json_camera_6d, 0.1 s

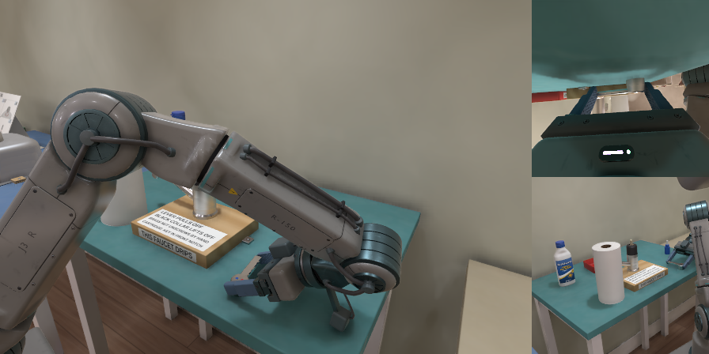R -28 163 558, -74 27 62, -54 32 -78, 85. Camera 385, 1 -92 -38
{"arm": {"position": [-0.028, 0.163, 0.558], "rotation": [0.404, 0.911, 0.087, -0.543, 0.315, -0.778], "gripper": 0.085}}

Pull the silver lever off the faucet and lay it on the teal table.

{"arm": {"position": [-0.028, 0.166, 0.559], "rotation": [0.411, 0.907, 0.089, -0.543, 0.322, -0.776], "gripper": 0.104}}
